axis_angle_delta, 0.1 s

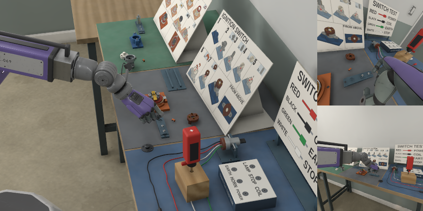R 698 43 60, 13 32 -94, 92 -40 -1, 25, tips 16 17 106, 16 79 105, 6 36 87, -9 32 78, -18 32 70. Base. Camera 1029 -1370 1153, -17 79 -58, 98 19 -3

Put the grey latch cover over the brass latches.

position: 0.3 -3.0 -0.8; rotation: 0.21 -0.15 -0.97 9.3; gripper: 2.5; thumb: 0.0 0.0 0.0; index: 0.0 0.0 0.0; middle: 0.0 0.0 0.0; ring: 0.0 -0.1 -0.1; little: 0.0 0.0 0.1
base: 0.0 0.0 0.0
